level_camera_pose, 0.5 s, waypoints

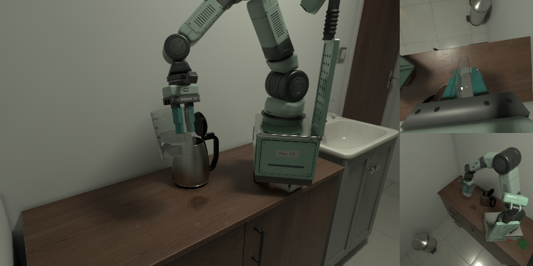R -41 246 716, 12 95 -28, -80 -7 -60, 26. Camera 1341, 0 34 94, 100 0 0
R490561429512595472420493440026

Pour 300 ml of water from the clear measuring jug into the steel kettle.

R486563434504592460404492472000
